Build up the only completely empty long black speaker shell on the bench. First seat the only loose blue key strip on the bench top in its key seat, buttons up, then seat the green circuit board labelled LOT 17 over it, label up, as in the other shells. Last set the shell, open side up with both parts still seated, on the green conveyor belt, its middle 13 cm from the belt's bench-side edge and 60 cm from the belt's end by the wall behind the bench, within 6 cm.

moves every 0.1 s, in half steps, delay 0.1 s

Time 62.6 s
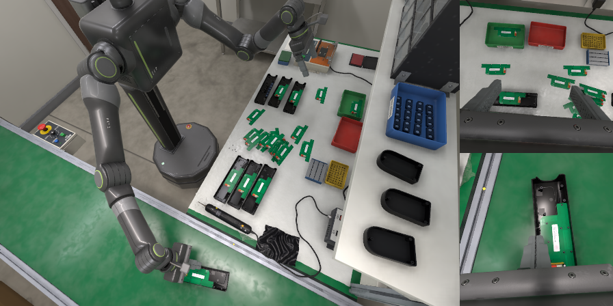C561 R457712252549587491482500402000e389653318 L569644430548585477457500410110e505651476

R498506503
R498496503
hold
hold
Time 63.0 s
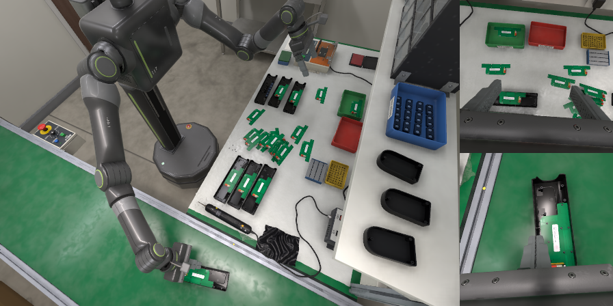C561 R457712252549587491482500402000e389653318 L569644430548585477457500410110e505651476

hold
hold
hold
R498498503500500500514
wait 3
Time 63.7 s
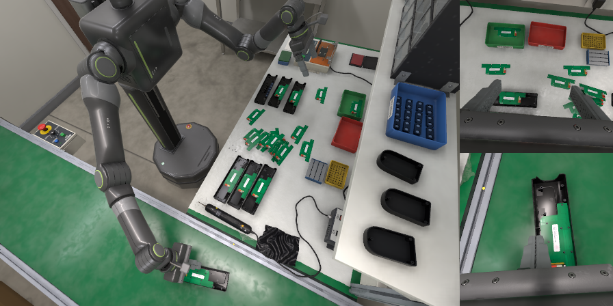C561 R457712252549587491482500402000e389653318 L569644430548585477457500410110e505651476

hold
R499496504
R499490504
R498476503
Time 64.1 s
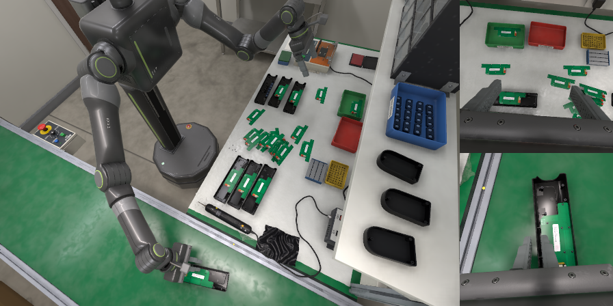C561 R457712252549587491482500402014e389653318 L569644430548585477457500410110e505651476

R496458507500500500540
R493436514500500500540
R490422522500500500532
R485418529
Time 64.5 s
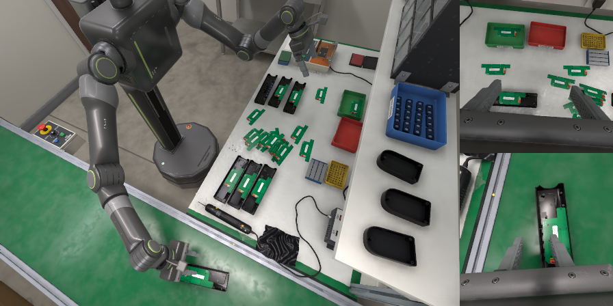C561 R456702254549587491482500402050e384652317 L569644430548585477457500410110e505651476

R485430529
R490450522500500500500
R494472513
R496488507
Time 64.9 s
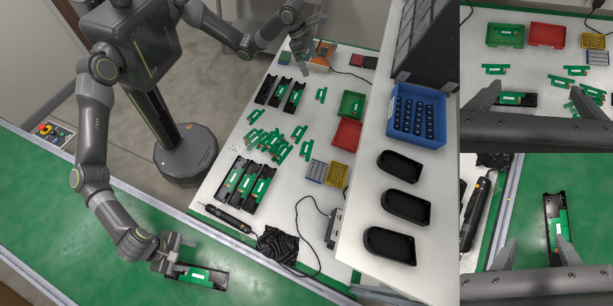C561 R454689259549587491482500402060e374648315 L569644430548585477457500410110e505651476

hold
R501496503
hold
hold
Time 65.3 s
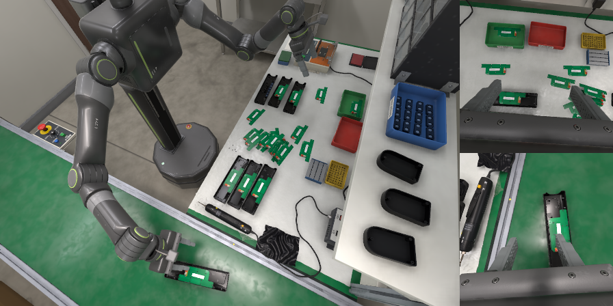C561 R453688259549587491482500402060e373647314 L569644430548585477457500410110e505651476

hold
hold
hold
hold
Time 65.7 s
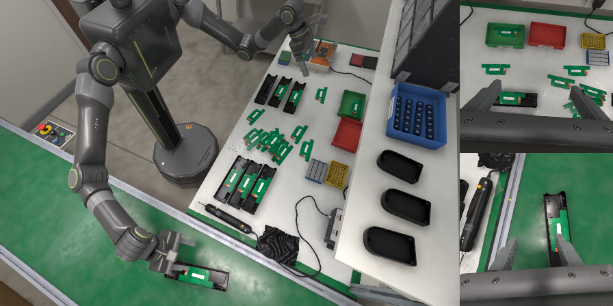C561 R454688259549587491482500402060e373647314 L569644430548585477457500410110e505651476

hold
hold
